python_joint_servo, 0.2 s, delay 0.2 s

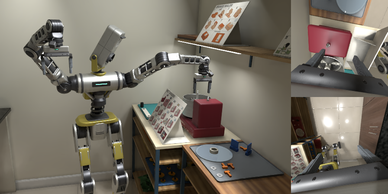R joints -22 147 46 70 -42 112 -156, 403 -280 517, 0 0 -100, 0 -100 0, 110. L joints 127 22 95 69 51 85 -101, 292 639 312, 0 0 -100, -23 -97 0, 88. Torso joints 417. Base. Camera 1704 -378 749, -88 38 -27, 39 92 2
right.servo_j([-0.381, 2.562, 0.808, 1.214, -0.733, 1.955, -2.725])
right.gripper.move(0.110)
left.servo_j([2.218, 0.381, 1.666, 1.205, 0.882, 1.488, -1.765])
left.gripper.move(0.088)
torso.move(0.417)
base.move(0.000, 0.000, 0.000)

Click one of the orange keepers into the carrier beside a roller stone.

right.servo_j([-0.380, 2.562, 0.808, 1.215, -0.732, 1.956, -2.724])
left.servo_j([2.074, 0.299, 1.804, 1.138, 0.975, 1.453, -1.605])
